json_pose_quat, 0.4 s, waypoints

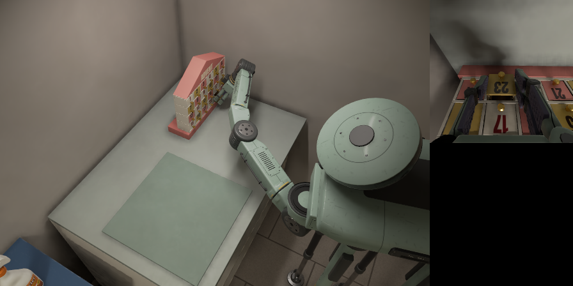R 671 -617 75, 47 -12 -88, 24 97 0, 49. Base. Camera 352 644 1255, 18 -62 -76, -97 -26 -1
{"arm": {"position": [0.671, -0.617, 0.075], "rotation": [0.246, 0.117, 0.961, -0.033], "gripper": 0.049}, "base": [0.000, 0.000, 0.000]}

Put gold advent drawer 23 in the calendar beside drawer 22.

{"arm": {"position": [0.671, -0.617, 0.076], "rotation": [0.247, 0.117, 0.962, -0.033], "gripper": 0.064}}
